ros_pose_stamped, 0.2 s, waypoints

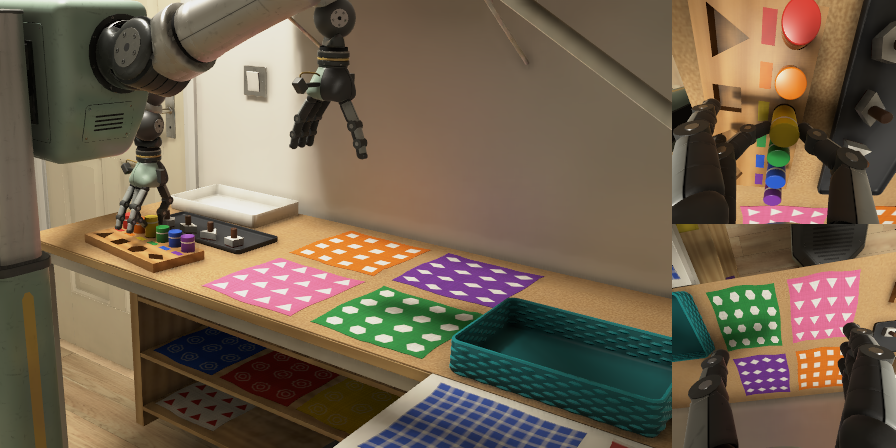R 380 -363 1111, 0 1 -100, 1 100 1, 126, tips 0 -75 145, 23 74 147, 0 74 147, -23 74 147. L 384 204 847, 0 0 -100, 100 -1 0, 27, tips 0 23 145, 23 -78 145, 0 -21 146, -23 -78 145. Base. Camera -724 -1275 1373, 75 60 -28, 64 -77 3
right_pose: {position: {x: 0.3799, y: -0.3630, z: 1.1107}, orientation: {x: -0.003, y: -1.000, z: -0.003, w: 0.002}}
right_gripper: {position: 0.1261}
right_thumb: {thumb_x: 0.0000, thumb_y: -0.0753, thumb_z: 0.1451}
right_index: {index_x: 0.0230, index_y: 0.0736, index_z: 0.1467}
right_middle: {middle_x: 0.0000, middle_y: 0.0736, middle_z: 0.1467}
right_ring: {ring_x: -0.0230, ring_y: 0.0736, ring_z: 0.1467}
left_pose: {position: {x: 0.3843, y: 0.2035, z: 0.8475}, orientation: {x: -0.712, y: -0.702, z: 0.001, w: 0.000}}
left_gripper: {position: 0.0269}
left_thumb: {thumb_x: 0.0000, thumb_y: 0.0235, thumb_z: 0.1447}
left_index: {index_x: 0.0230, index_y: -0.0779, index_z: 0.1455}
left_middle: {middle_x: 0.0000, middle_y: -0.0211, middle_z: 0.1462}
left_ring: {ring_x: -0.0230, ring_y: -0.0779, ring_z: 0.1453}
base: {forward: 0.0000, left: 0.0000, turn_left: 0.000}

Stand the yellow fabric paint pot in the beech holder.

right_pose: {position: {x: 0.3798, y: -0.3630, z: 1.1107}, orientation: {x: -0.003, y: -1.000, z: -0.002, w: 0.002}}
left_pose: {position: {x: 0.3843, y: 0.2048, z: 0.8469}, orientation: {x: -0.712, y: -0.702, z: 0.001, w: 0.000}}
left_gripper: {position: 0.0124}
left_thumb: {thumb_x: 0.0000, thumb_y: 0.0152, thumb_z: 0.1426}
left_index: {index_x: 0.0230, index_y: -0.0778, index_z: 0.1456}
left_middle: {middle_x: 0.0000, middle_y: -0.0082, middle_z: 0.1420}
left_ring: {ring_x: -0.0230, ring_y: -0.0778, ring_z: 0.1454}
